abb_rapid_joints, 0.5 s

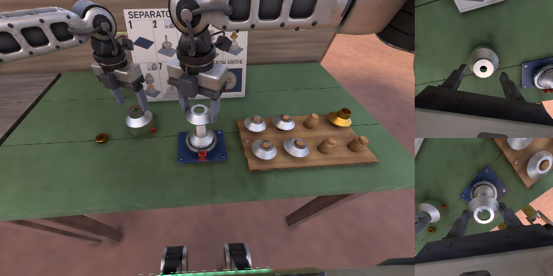R joints 104 14 -98 93 -77 85 -72, 415 3 147, 0 0 -100, -50 -87 0, 68. L joints 95 39 -97 84 -86 86 21, 512 204 104, 0 0 -100, -40 -92 0, 76. Torso joints 377. Base. Head -3 52. Camera 115 -3 424, 62 -3 -78, -4 -100 0
T_ROB_R: MoveAbsJ [103.5,13.7,-97.8,93.1,-77.1,85.0,-72.4], vmax, fine, tool0;
T_ROB_R: g_MoveTo 68.0;
T_ROB_L: MoveAbsJ [94.6,38.7,-96.8,83.8,-85.7,86.5,21.0], vmax, fine, tool0;
T_ROB_L: g_MoveTo 76.3;
Set_torso [377.5];
Set_base [0.0,0.0,0.0];
Set_head [-2.6,51.7];

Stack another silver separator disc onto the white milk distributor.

T_ROB_R: MoveAbsJ [101.9,13.8,-99.4,93.2,-78.7,83.0,-72.5], vmax, fine, tool0;
T_ROB_R: g_MoveTo 59.0;
T_ROB_L: MoveAbsJ [94.5,38.7,-96.8,83.7,-85.7,86.4,21.0], vmax, fine, tool0;
Set_base [-0.1,0.1,0.0];
Set_head [-2.5,51.6];
